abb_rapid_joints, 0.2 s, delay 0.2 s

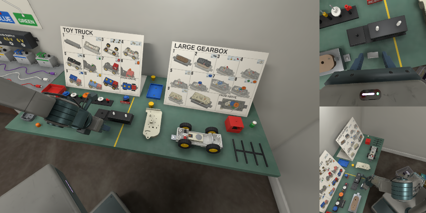R joints -94 44 -53 140 -56 -24 -89, 364 271 24, 39 17 -91, 40 -92 0, 56. Torso joints 500. Camera 266 -129 550, 51 42 -75, 67 -74 5
MoveAbsJ [-93.7,43.8,-53.0,140.5,-56.2,-24.3,-89.2], vmax, fine, tool0;
g_MoveTo 55.9;
Set_torso [500.3];

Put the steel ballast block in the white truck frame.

MoveAbsJ [-93.2,45.8,-52.6,140.0,-54.6,-25.8,-89.8], vmax, fine, tool0;
